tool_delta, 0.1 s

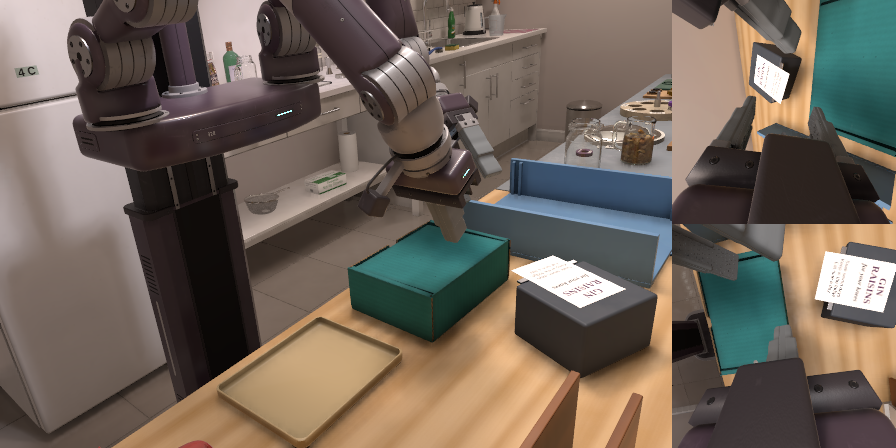R 127 290 640, 32 89 32, 73 -2 -69, 0. L 172 258 720, 35 71 -61, -38 70 60, 70. Base. Camera 1283, -4 39 92, 100 9 0

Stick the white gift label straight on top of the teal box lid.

R478483482501500500503 L483487542511504506500 B500500500
